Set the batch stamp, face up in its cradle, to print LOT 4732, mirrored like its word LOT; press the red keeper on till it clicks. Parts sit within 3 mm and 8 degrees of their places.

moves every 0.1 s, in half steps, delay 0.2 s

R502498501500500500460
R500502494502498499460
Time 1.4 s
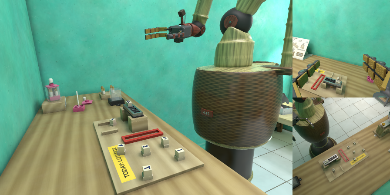C515 R506486446420514442440485579132e590380457

R497508482508494494460
R489522459518484488500e503490490
R484538433530476483500
R478548417537470481461
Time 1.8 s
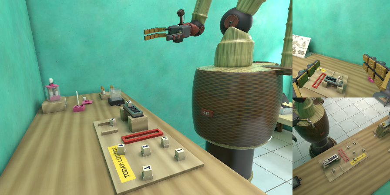C515 R505488443423519440437483576131e591380457

R502498501500500500500
hold
R512482530
hold
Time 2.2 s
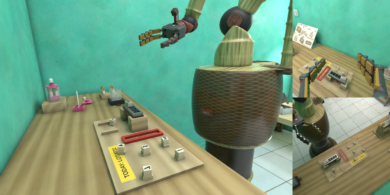C515 R503492436429529436430480568100e591378456

hold
hold
hold
R502500499501498498500
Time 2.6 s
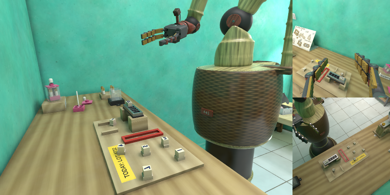C515 R503491437428528436430480569090e591378456

R502504492501494496500
R502510484504490493500
R502516478505486489500
R504522472506484487500
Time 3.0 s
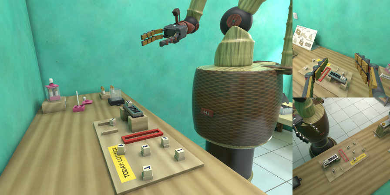C515 R503492435431530434428481567090e590378456

R505526468508480486500
R506530464513478485500e481498501
R508534463515476484500e482498499
R509534461518474482500e477500500
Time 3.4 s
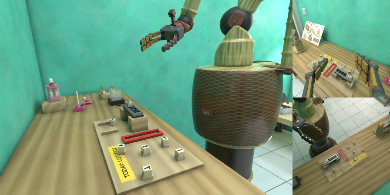C515 R503497429442538428420485558090e586378458

R507536460519474483500e471498498
R503538461523474486500e468498495
R500540463525474486500e467500493
R496536463528476489500
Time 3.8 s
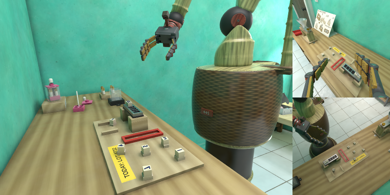C515 R505505421462554425409490540090e581378458

R491534464529476494500
R490530464528476498500
R484526462527478501500
R478522460526480503500e472504475
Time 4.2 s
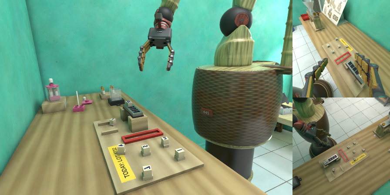C515 R503515411482573434402492517090e574377455

R477518458523482507500e474504474
R477512456521484508500e477506473
R475508456518486511500e481506472
R475504456515486513500e483506472
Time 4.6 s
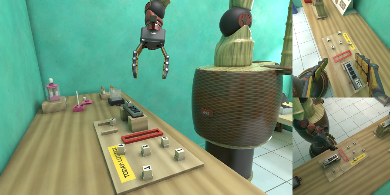C515 R498521402489584447401488500090e567378450

R479502459513488512500e482504474
R480498461509490511500e486504477
R487500467508492509500e487506480
R489498474504494507500
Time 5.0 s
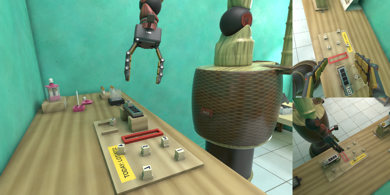C515 R492522393487589456403480488090e563379444

R493496481503496505500
R496496491
hold
hold
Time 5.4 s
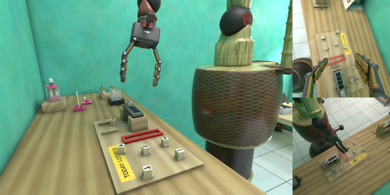C515 R490523387486590459404477483090e562379441

hold
hold
R501496502
R503494505
hold
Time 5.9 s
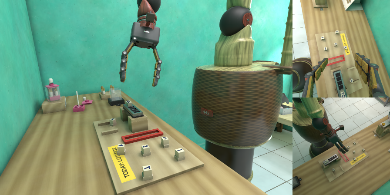C515 R490522387485590458404477483090e562379441

R501496502
hold
hold
R496508493502502499460
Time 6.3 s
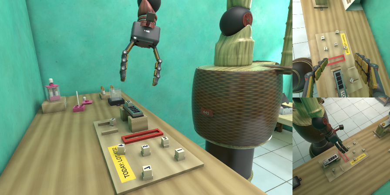C515 R490522387485590458404477484090e562379441

R491524481508506494460
R480550459516510488460e434528446
R471572442523516484500e422552424
R467582434528518483500
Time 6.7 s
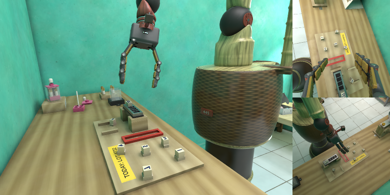C515 R489525385486591461403479485090e558380438

R465580434529520485500
R467580434528520489500
R467580434529520492500
R475564449524518494460
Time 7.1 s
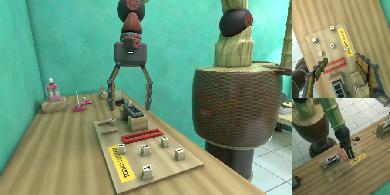C515 R481542372496598481400495494089e540391420

R482540468515512498460
R493516488504506501467
R500502500499502502500
R501496504
